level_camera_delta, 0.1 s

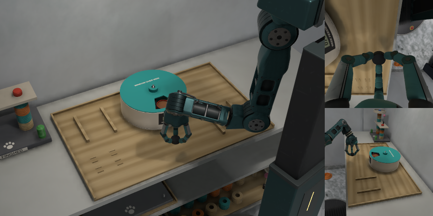R 54 1228 1206, 0 100 0, -3 0 -100, 30, tips 0 -23 152, 20 12 152, -20 12 153. Base. Camera 1333, 0 67 74, 100 0 0

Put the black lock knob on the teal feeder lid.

R500498500500500500485t500511496i489494495m513491493 B500500500
